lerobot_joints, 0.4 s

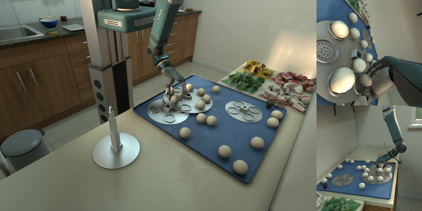R joints 20 66 136 -73 -35, 424 -137 47, 18 -43 -89, 98 13 14, 32, tips 15 23 125, 21 71 125, 4 69 125. Torso joints 827. Base. Camera 701 -770 494, -40 70 -59, 85 52 3
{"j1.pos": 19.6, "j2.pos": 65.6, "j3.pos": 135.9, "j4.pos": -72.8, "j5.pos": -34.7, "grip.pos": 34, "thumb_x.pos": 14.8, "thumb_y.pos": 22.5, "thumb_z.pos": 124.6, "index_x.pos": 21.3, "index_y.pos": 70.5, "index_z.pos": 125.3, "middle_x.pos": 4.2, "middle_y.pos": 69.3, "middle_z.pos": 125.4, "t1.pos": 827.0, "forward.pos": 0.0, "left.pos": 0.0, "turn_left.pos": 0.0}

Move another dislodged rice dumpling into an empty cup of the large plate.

{"j1.pos": 19.7, "j2.pos": 66.4, "j3.pos": 135.6, "j4.pos": -73.6, "j5.pos": -34.9, "grip.pos": 44, "thumb_x.pos": 14.8, "thumb_y.pos": 16.0, "thumb_z.pos": 124.7, "index_x.pos": 21.4, "index_y.pos": 76.9, "index_z.pos": 125.4, "middle_x.pos": 4.2, "middle_y.pos": 75.2, "middle_z.pos": 125.6, "t1.pos": 827.0, "forward.pos": 0.0, "left.pos": 0.0, "turn_left.pos": 0.0}
